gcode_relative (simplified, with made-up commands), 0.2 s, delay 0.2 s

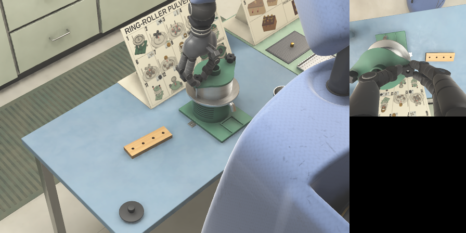R 703 -245 210, 0 0 -100, 5 100 0, 18, tips 0 -23 175, 15 14 177, -15 22 177. Base. Camera -312 582 1360, 57 -41 -71, -58 -82 1

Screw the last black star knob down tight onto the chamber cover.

G91 G1 X0.1 Y1.0 Z-0.1 A0.1 B0.1 C-11.8 S3.0
